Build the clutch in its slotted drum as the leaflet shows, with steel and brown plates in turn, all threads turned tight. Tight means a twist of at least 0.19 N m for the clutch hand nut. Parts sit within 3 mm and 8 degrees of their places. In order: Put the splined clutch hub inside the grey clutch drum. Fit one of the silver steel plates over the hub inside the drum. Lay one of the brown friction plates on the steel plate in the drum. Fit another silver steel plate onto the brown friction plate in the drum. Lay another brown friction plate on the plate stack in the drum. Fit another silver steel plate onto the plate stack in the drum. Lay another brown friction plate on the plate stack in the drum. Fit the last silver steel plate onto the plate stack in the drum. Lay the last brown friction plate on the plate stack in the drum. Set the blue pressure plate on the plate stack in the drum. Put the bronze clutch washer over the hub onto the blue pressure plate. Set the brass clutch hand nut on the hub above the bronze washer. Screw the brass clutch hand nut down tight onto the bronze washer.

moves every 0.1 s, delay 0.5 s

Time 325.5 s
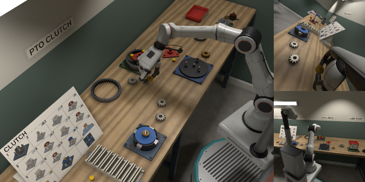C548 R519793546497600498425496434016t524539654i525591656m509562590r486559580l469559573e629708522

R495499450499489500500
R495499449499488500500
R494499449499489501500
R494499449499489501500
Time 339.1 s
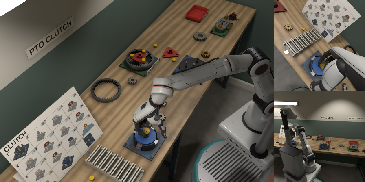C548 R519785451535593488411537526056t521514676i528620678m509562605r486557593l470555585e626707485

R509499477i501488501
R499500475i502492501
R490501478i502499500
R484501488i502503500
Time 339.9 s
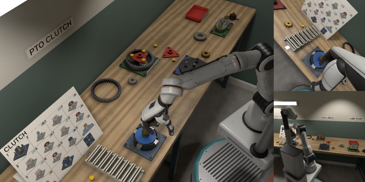C548 R527785451535593489412537529052t521513676i519611678m509562605r486557593l470555585e634703487

R491500523i497514500
R496501518i496510500
Ri496501500
R501500500i498497500
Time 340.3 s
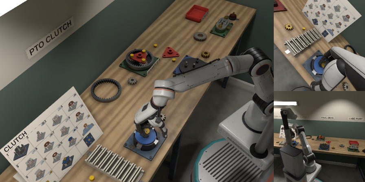C548 R520785449535593489411537528052t521514676i524611678m509562605r486557593l470555585e626707484

Ri499494500
hold
Ri501495500
R505499502i501495500
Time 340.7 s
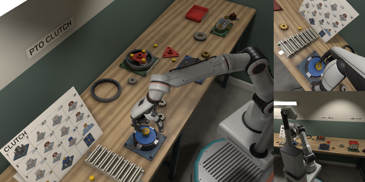C548 R517786456535593488411537528059t521514676i522625678m509562605r486557593l470555585e624708486

R511499506i501494500
R517499508
R522499509i500490500
R524499503i501487500
R523499493i502486500
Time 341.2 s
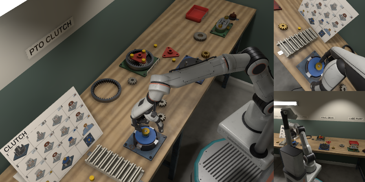C548 R516786456535593488412537528058t521513676i521622678m509562605r486557593l470555585e624708486

R517499483i503489500
R508500477i502494501
R498501477i502499501
R489501481i501503501
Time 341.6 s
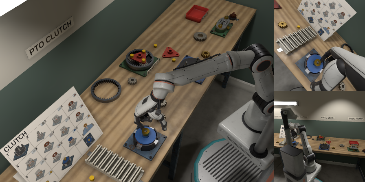C548 R522786459534593489411536529060t521513676i520626677m509562605r486557593l470555585e630704488

R483500489i500506501
R481500499i500507500
R484499510i499507500
R489499520i499509500
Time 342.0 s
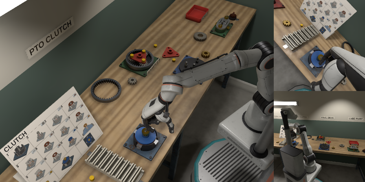C548 R528786454535593488411536529052t521513676i522610677m509562605r486557593l470555585e635703488

R497500526i497509500
R505500531i495511499
R516501528i492506499
R524502514i494492500
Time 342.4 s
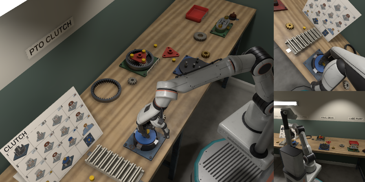C548 R522786448535593489412537528052t522514676i523611679m509562605r486557593l470555585e627706484

R523500498i498489500
R519499487i500489500
R511499479i501490500
R502500473i503491501
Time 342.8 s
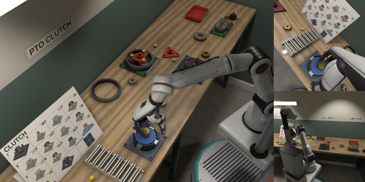C548 R519785455534593489410536526062t521514676i525631678m509562605r486557593l470555585e627706487

R491501476
R484502484
R481501496i502507501
R482500508i501509500
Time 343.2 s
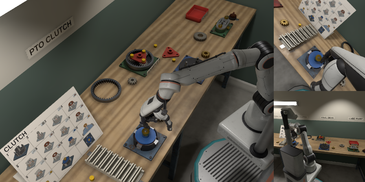C548 R527786458534593488412536529059t521513676i517624677m509562605r486557593l470555585e635702489

R487499518i500509500
R494500525i499511500
R503500529i497512500
R513501530i493509499
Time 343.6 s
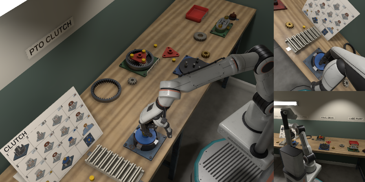C548 R525786448535593489412537529052t521513676i521610678m509562605r486557593l470555585e630705485

R520501520i493494500
R520500509i497489500
R513499503i499490500
Ri500492500
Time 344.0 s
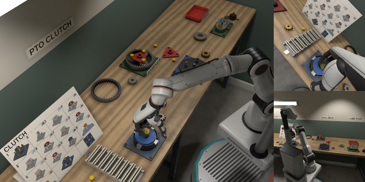C548 R519786451535593488411537526054t521514676i527616679m509562605r486557593l470555585e626707485

R502499501i501497500
hold
Ri502501500
R500495502t500506500i501493498
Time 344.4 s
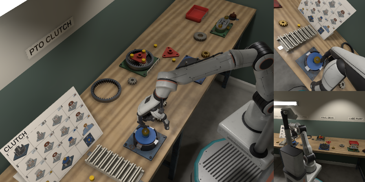C548 R524786460535593488411537528059t521513676i519625678m509562605r486557593l470555585e633703489

R500488505t501509497i501487488
R497486504500496503500t500512488i501487484
R493490499500489507500t501511482i502490482
R488500495500482512500t500506486i501497491
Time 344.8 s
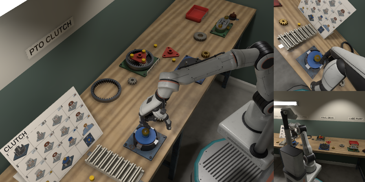C548 R526786460535593488412537528056t521513676i520618678m509562605r486557593l470555585e633703489

R484509494500477517500t501504491i501497495
R483513495499475519500t501504496i500498499
R484515495499476518500t501503497i500499499
R486513496499479516500
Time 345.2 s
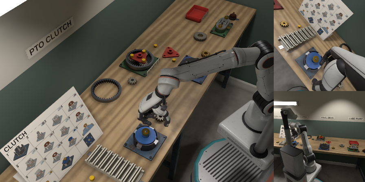C548 R524782462533594490409534524037t522525670i522604664m509562605r486557593l470555585e634702490

R490510497499484513500t500501498
R494509499499490509500
R498511500t500500499
R500513501499499502500
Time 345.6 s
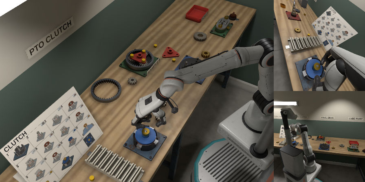C548 R516787459512599499401512491028t523532657i523600657m509562605r486557593l470555585e639701491

R501512501499500501500
R501509501
R501504500
R501501500
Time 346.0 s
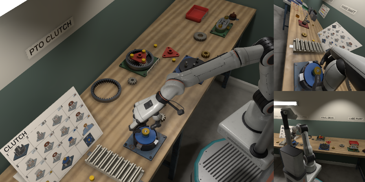C548 R511792458497600500404498471027t523533655i523600656m509562605r486557593l470555585e640700493

hold
hold
hold
R501499501500505500500t501507500i501495500
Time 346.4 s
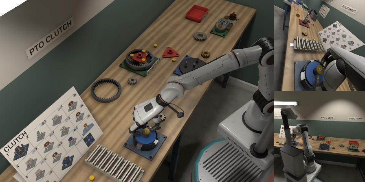C548 R511796458496600499405496471027t523533655i523600656m509562605r486557593l470555585e639700493

R501499501500509500500
R501499500500507500500i501495500
R501499500t500498500i501495500
Ri500495500
Ri500495500
Rt500503499i500498499
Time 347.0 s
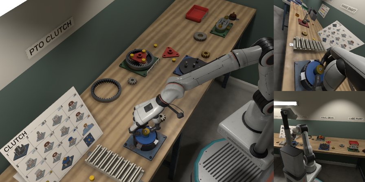C548 R511797458497600499404496474026t523534655i523599656m509562605r486557593l470555585e639700492

R501499501500501500500t500510497i501493496m500500497r500500497l500501497
R502500501500508500500t501515495i502488494m500499495r500500496l501500496
R502499501500515500500t501515495i502486494r500500496l501501496
R502499501500519500500t502515495i502485494m500500495r500500496l501501496
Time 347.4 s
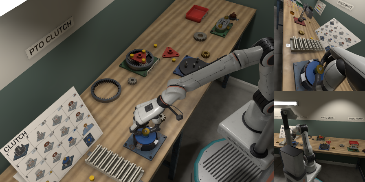C548 R511797458497600499402496480020t524536655i525593657m509562605r486557593l470555585e640700492

R502499501501520500500m500500496r500500496l501501496
R501498501501519501500m500500496r500501496
R501498500501517501500m500500496r500501496l500501497
R501498500500511500500m500500496r500501496l500501497
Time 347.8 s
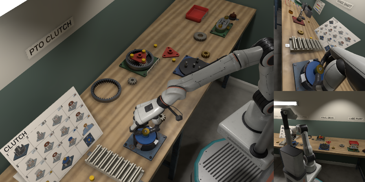C548 R511797458497600499401497484017t523539654i525591656m509562602r486557591l470556582e640700492

R501499501500505500500m500500496r500501496l500501497
Rt504515495m500501496r499501497l500501497
hold
Rm500502498r499502498l500501498
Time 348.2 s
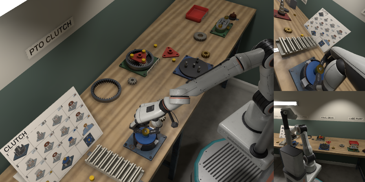C548 R511797458497600500401497512016t523539654i525591656m509562597r486557586l470557578e640700489

hold
hold
R501499501500508500500
R501499500500517500500
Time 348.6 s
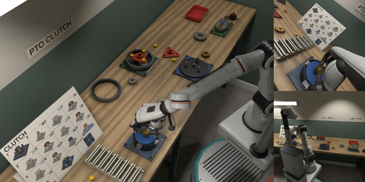C548 R511797458496600500403496522016t522539654i525591656m509562592r486558582l470558574e639701488

R502499500500520500500
R502499500500520500500
R502499500501520500500
R502499500501518500500t506515495i502486495m500500499r500501499
R502499500501511500500
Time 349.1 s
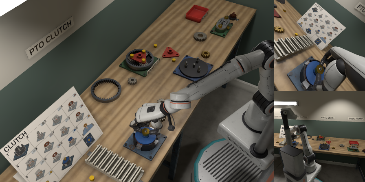C548 R511797459497600501404497526017t522539654i525591656m509564590r485560580l469559572e639701488

R502499500500505500500
hold
hold
hold
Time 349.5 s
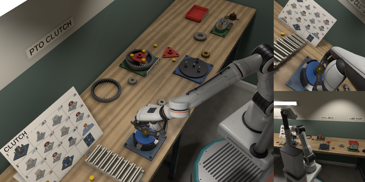C548 R512797458497600501415497553017t520539654i525591656m509564590r485560580l469559572e635703484

Rt503508497i501493497
Rt501500500i500499500
Rt500499500i500501500
Rt500498500i500501500
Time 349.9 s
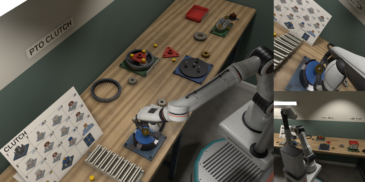C548 R512797459497600501422497562017t522540654i524591656m509564589r486561579l469559572e633704482

Rt500498500i500501500
Rt500497500i500502499
Rt501496500i499505499m500499506r500500504l501498505
Ri499506499m500499508r500498505l500498505
Rt502500500i500504500m500499508r500497510l501497508
Ri500501500m499500509l500499505
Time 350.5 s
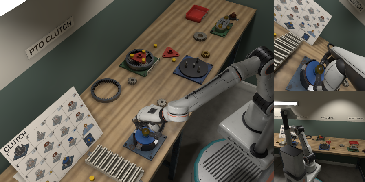C548 R512797458497600501422497562020t521537655i524594657m509564589r486561579l469559572e633704482

Ri500499500m499500508r500500505l500500504
Rm500500507r500500503l501500502
Rr500500503l501500502
Rl501500502
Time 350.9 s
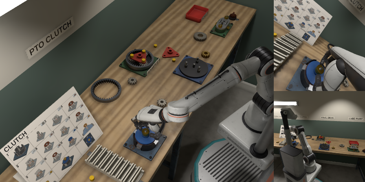C548 R512797458497600502421497562026t522533654i524599656m509563595r486559584l469557576e633704482

Rr500499502l500500502
R501499501500503500500t501505500i500496500r500499502l501499502
R501499501500508500500
R501500500500511500500t501505500i501495500
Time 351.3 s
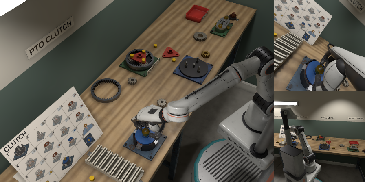C548 R512797458497600502421497562025t523535655i524599656m509562604r486558591l469556582e633704482

R501500500500512500500t500498500i500495500
R501500501501510500500i500499500
Rt500503498i500496498m500500499r500501498l500500499
Rt501511497i502491496m500499495r500500496l500500496
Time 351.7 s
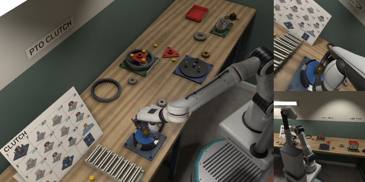C548 R512797458497600502424497564022t524537655i524597656m509562605r486557594l470556584e633704482

Rt501516495i502486494r500500496l501500496
R501498500500504500500m500500495r500500496l501501496
R501498500500512500500t501515495i502486494m500500495r500500496l501501496
R501499500500517500500r500500496
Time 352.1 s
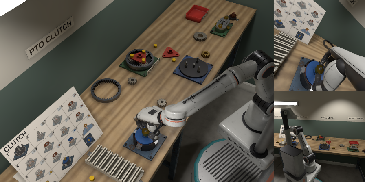C548 R512797458497600503434496575021t524536655i524594656m509562605r486557594l470555585e629707479

R501499500500520500500t503514495m500500496r500501496l500501497
R502499500500520500500m500500496r500501496l500501497
R502499500500519500500
R502500500500514499500t506514495m500500496r499501496l500501497
